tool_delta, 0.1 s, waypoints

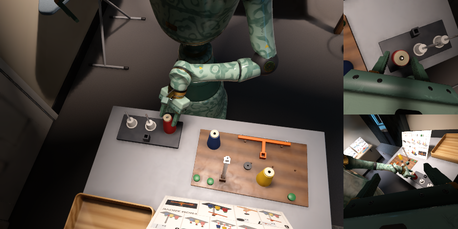R -300 504 670, 65 40 -64, -75 23 -62, 110. L -108 915 490, -33 87 -36, -71 2 70, 55. Base. Camera 1020, -9 87 48, 99 10 0

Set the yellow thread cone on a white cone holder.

R500499500500500500500 L499500489501500500500 B500500500
